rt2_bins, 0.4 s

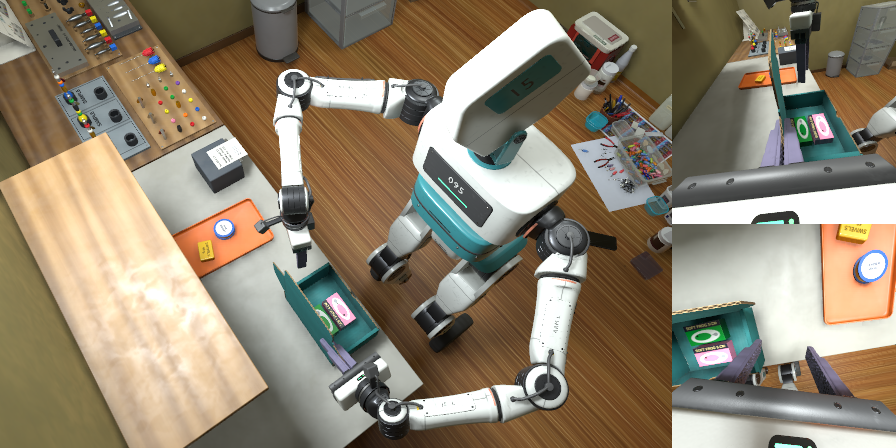R 465 -186 906, 0 1 -100, -34 -94 -1, 82. L 557 73 944, -2 -86 -50, -100 2 0, 2. Base. Camera 752 282 2120, -31 -34 -89, -80 60 4

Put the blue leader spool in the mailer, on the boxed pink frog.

0 167 51 124 128 129 88 92 128 128 128 128 128 128 255 128 128 128
